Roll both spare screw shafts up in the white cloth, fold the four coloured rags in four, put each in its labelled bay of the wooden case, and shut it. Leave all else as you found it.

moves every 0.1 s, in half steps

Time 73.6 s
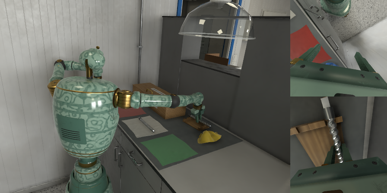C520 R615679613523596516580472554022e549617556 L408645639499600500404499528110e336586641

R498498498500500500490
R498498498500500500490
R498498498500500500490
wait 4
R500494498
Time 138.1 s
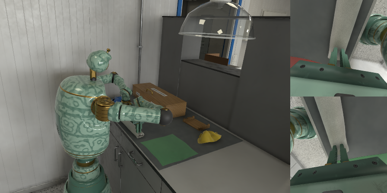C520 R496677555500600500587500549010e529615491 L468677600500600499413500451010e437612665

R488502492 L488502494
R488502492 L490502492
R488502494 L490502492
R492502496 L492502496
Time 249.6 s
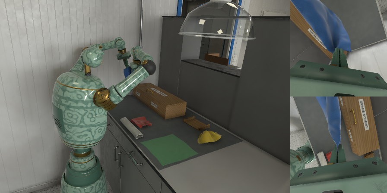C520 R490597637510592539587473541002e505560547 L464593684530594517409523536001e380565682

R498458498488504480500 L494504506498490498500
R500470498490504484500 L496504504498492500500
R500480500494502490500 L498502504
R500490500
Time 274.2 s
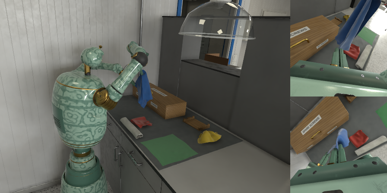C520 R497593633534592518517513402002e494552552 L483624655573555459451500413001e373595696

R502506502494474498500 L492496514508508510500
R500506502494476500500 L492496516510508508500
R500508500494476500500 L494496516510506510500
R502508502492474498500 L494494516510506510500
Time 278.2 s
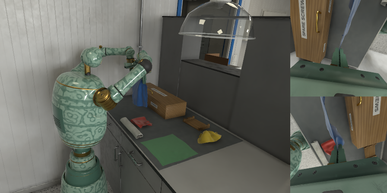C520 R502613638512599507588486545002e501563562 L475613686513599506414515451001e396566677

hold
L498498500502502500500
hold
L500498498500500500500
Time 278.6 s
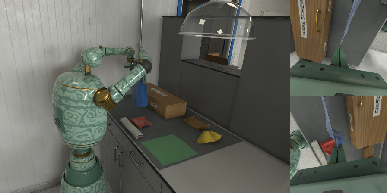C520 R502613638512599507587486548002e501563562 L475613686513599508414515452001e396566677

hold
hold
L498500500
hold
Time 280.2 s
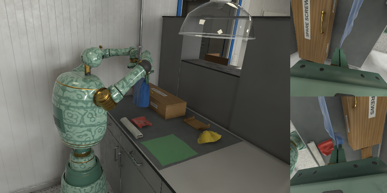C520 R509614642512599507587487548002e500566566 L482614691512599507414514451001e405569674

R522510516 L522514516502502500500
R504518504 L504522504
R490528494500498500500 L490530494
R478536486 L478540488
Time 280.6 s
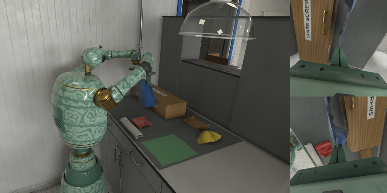C520 R511618644512599507586486548002e501568568 L484619692512599507413514452001e407572674

R472542484 L472544484
R470544482 L472542482
R472540482 L472538482498500500500e468502518
R472538482 L470536482
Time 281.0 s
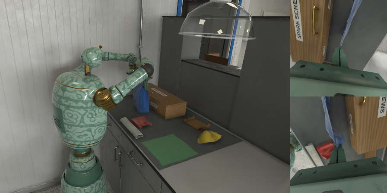C520 R505627641512599507586486549002e505570565 L479628689512599507413514452001e400573680

R470536480e508502488 L470536482
R468536480e506502494 L470536482
R468534480 L468536482
R470534480 L470534482
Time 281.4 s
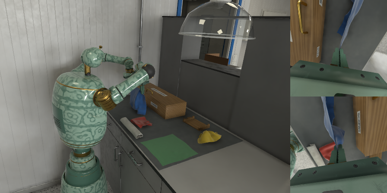C520 R499635637512599507586486548002e506572563 L472637685512599507413514452001e393575684

R470534480 L470534480
R470534480 L470534480
R470534480 L468534480
R470534480 L468534482
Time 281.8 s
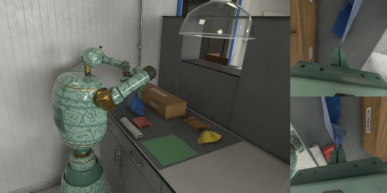C520 R493643633512599507586486548002e508574562 L466644681512599507413514452001e388577687

R468534480 L468534482
R468534478 L470534480
R468532478 L468534480
R468532478 L468534478
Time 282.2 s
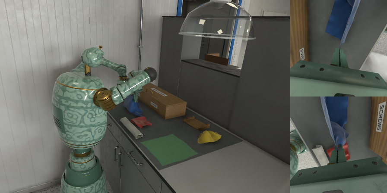C520 R486651629512599507586486548002e510576562 L459652677512599507413514452001e384580689

R468532480 L468532480
R472528482 L472528482
R476524484 L476524486
R482516488 L482516490
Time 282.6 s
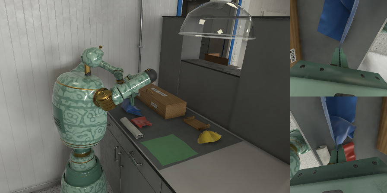C520 R480657625512599507586486548002e510579564 L453658673512599507413514452001e380582691

R488510490 L488510492
R494504494 L492506494
L498502498
hold
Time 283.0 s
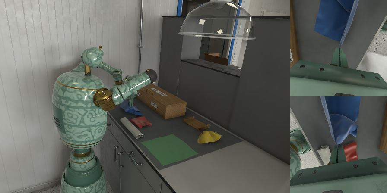C520 R478659624512599507586487548002e510579564 L451660672512599506413514452001e380583691

hold
hold
hold
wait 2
R504494502498500498500 L504492502500500498500
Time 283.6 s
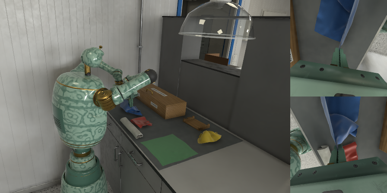C520 R478659624512599507586487548002e510579564 L451660672512599506413514452001e380583691

R510486504496500496500 L508482506498500498500
R516478508492500496500 L514474510494500498500
R520472510490500496500 L518470510492500496500
R522468512490500494500 L522464512492500494500
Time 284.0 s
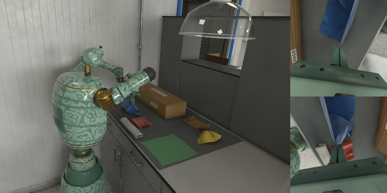C520 R481654626514599501586487549002e508577565 L454655674514599503414514451001e379582691

R524466512490500492500 L524462514492500494500
R526464512490500492500 L524460514492500494500
R526464514490500492500 L526462514492500496500
R526464514488500494500 L526462514492500496500
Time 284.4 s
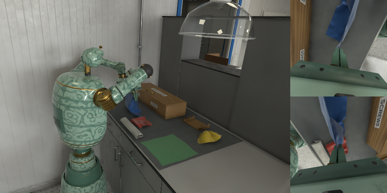C520 R488646629520598493586486550002e503572568 L461646678518598496414513450001e380581691

R526464512488500494500 L524462514492500494500
R526464512490500492500 L524460514492500494500
R526462514490500492500 L524460514492500494500
R528462514488498490500 L526460514492500492500
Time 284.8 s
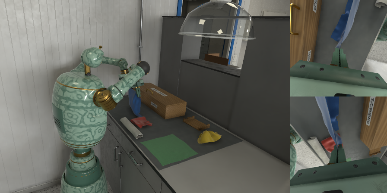C520 R494638632524596485585487551002e498568571 L466637681522597490415514449001e381581690

R528464514488498488500 L526462514494498492500
R528462514488498486500 L526462516494498490500
R528460512486496486500 L526462516494498490500
R528462512486496486500 L526462516494498490500
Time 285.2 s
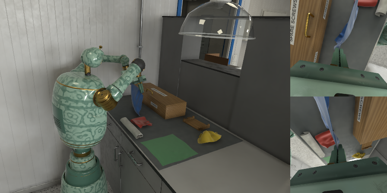C520 R500630635533591476582484554002e490565577 L472629684529595485417517447001e384580689

R530460514486498484500 L528460514494498490500
R528460512488498484500 L526462516494498490500
R528460512488496486500 L526462516494498490500
R528460514486496486500e468512530 L526462516494498488500
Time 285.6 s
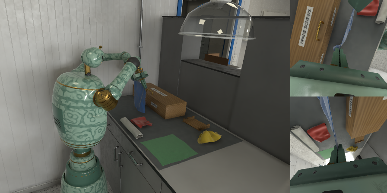C520 R505623637542585469580482557002e481564583 L477622687535592481419519445001e387580688

R528462514486498486500e474520530 L526462516496498490500
R526466512488498486500e480520526 L524466514496498490500
R520470508490496488500e486518522 L520472512496500492500
R514478506492498492500 L514478508496500494500
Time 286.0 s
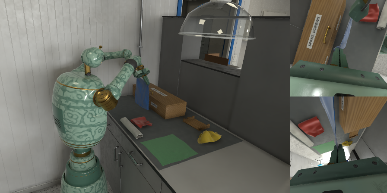C520 R511615640550578462577480560002e477568588 L483615691541588478420523444001e391579687

R510484504496498494500 L508486506498498496500
L504492504
L500496500
R500498498
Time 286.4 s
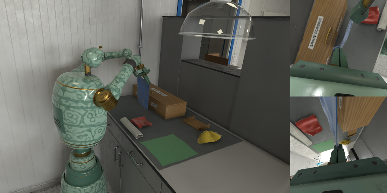C520 R512614640552576461576479561002e476569590 L484613691542588478421524443001e392579687

hold
hold
hold
hold
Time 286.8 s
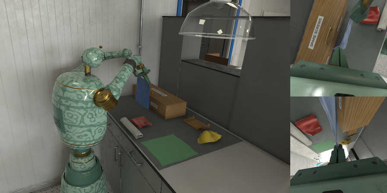C520 R512613640552576461576479561002e476569590 L484613691542588478421524443001e392579687

hold
hold
hold
hold
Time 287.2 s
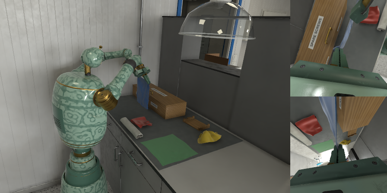C520 R512613640552576461576479561002e476569590 L484613691542588478421524443001e392579687

hold
hold
hold
hold
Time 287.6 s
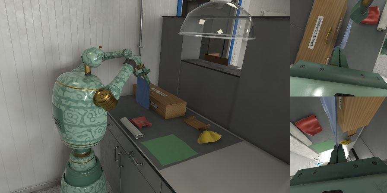C520 R512613640552576461576479561002e476569590 L484613691542588478421524443001e392579687

hold
hold
hold
hold
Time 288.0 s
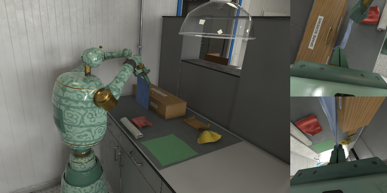C520 R512613640552576461576479561002e476569590 L484613691542588478421524443001e392579687

hold
hold
hold
hold
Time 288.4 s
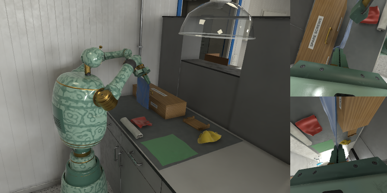C520 R512613640552576461576479561002e476569590 L484613691542588478421524443001e392579687

R514502506500500498500e508516506 L512502506504500500500
R528508512500498496500e514528512 L528506512508500498500
R540514516502494496500e518530512 L538512516512498498500
R540516516502494494500e516530508 L536516516516496498500
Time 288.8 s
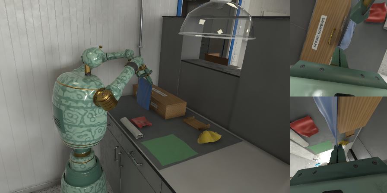C520 R517615643554575462575478562002e478574592 L489615693543589482422527444001e396580685

R524520510502494494500 L524518510516496500500
R506524502502496496500 L506520502512498500500
R484528490500500500500 L484528492506500502500
R466532480498504504500 L466532482500502504500
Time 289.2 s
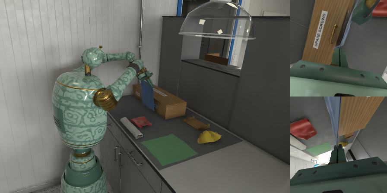C520 R518622643556574463574476563002e481576591 L490621694542590490422531445001e397581685

R458532476498504504500 L458532476496502506500e462500516
R458530476498504504500 L458528476496502506500
R460526474498504504500 L460526474496502506500
R458526476498504506500 L458526476496504506500
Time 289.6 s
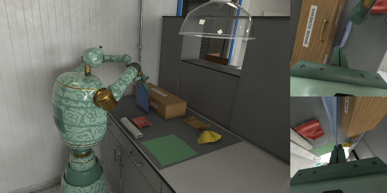C520 R510628638553575461576479561002e484574588 L481628689538591487420526446001e389581688

R460526476498504506500 L460526478
R462528476498504504500 L460526478496502504500
R462528478498504504500 L462528478496502506500
R464530478496504504500 L464532478496502506500
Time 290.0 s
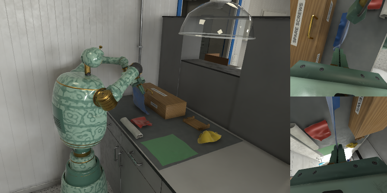C520 R502634634550576459578481560002e486574587 L474633685536592485419523447001e382583691

R466532478496504504500 L466534478498502506500
R466536480498504504500 L464534480498502506500
R466536480498504506500 L466534480498502506500
R466534480498504506500 L468534480496502504500
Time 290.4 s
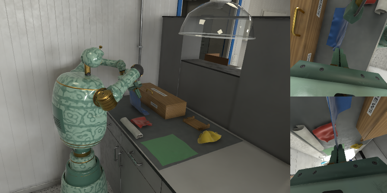C520 R494642629546577456580486558002e488577587 L466642680531593483417518447001e377585693

R466536480498504504500 L466536480496502504500
R466536480496504504500 L466536480496502506500
R468536480496504506500 L468536482498502506500
R468536480498504506500 L468538482498502506500
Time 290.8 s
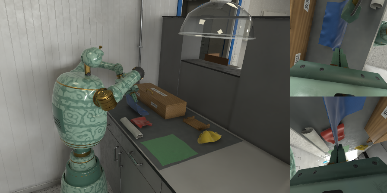C520 R487650625542578453582489556002e490582588 L458650676528594480416514448001e372589694

R472534482498504504500 L472532484496502506500e486504502
R476528486 L476526486e490506502
R484520490498502502500 L484518490498502502500e492506502
R488512494 L488514492500502502500
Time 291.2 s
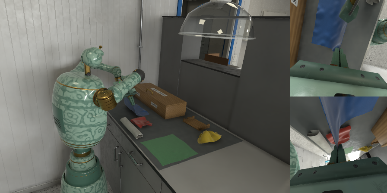C520 R482656623540578451584491554002e491586589 L454655674525594478415511449001e370590695

R494506496500502502500
hold
R500500498500500502500
hold
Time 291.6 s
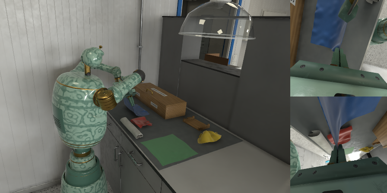C520 R482656623539578451584492554002e491587589 L454656674525595478415511449001e370590695

hold
hold
R496498496498502502500 L494500496498502504500
R490498494498504504500 L490500494496502506500
R486498492496506506500 L486498492494502508500
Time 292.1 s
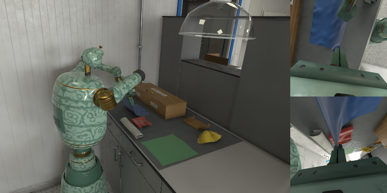C520 R481656622537578450585494553002e491587589 L453656673522595477414508449001e370590695

R482498490496508508500e508510498 L482498488494504510500
R478498488496508510500e510514498 L480500486492504512500
R478500486494510512500 L480500486492506514500
R478500486492510512500 L478500488492506514500
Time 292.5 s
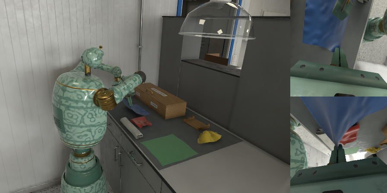C520 R477656620530579446587501549002e493589589 L449656671515595472413499451001e371590695

R478500486494510512500 L478500488492504514500
R476498486494510512500 L476498486492504514500
R476498486494510510500 L478498484492506514500
R478498486494512510500 L478498484492506514500
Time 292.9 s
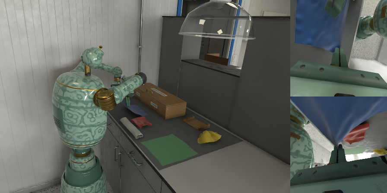C520 R472656617517578440591511541002e494591589 L444656668503594466411486456001e372590695

R478500486494510512500 L478500486492506514500
R480500488494510512500 L480500488494504514500
R482500490494508508500 L482500490494504512500
R488498492496506506500 L486498492496504508500
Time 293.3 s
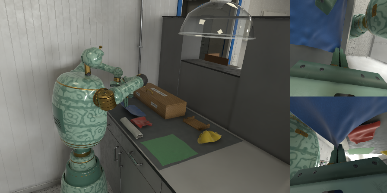C520 R468656615507576436592520534002e496594588 L440656665492592461412476459001e373589694

R490500494498504504500 L490500494
R494500496 L496500496498500502500
hold
hold
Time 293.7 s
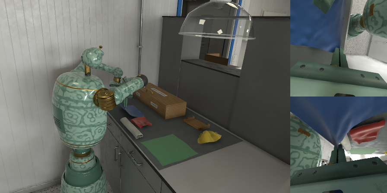C520 R466656614505576435592522532002e497595588 L438656665490591460412473460001e374590694

hold
R506498502 L504498502
R512500504 L510498506502500500500
R518500508 L518500510
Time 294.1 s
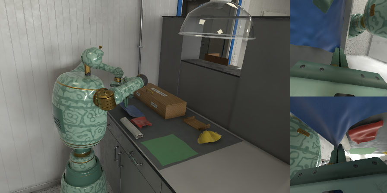C520 R468656615505576435592522532002e496594588 L440656666490591460412474460001e375589694

R522500510500498498500 L522500512502500498500
R524502512 L524500514
R524504514502498498500 L526500516502500498500
R524504514502498498500 L528502516502500498500
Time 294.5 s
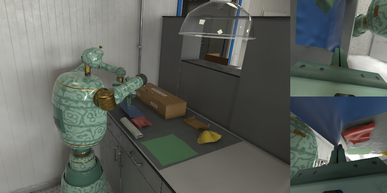C520 R474657618506576436592520533002e495593589 L446656669491592461412475460001e379590694

R524502514 L526502514502500496500
R524504514500498498500 L526500514
R524504512502498498500 L524502514502498498500
R524506512 L524504514
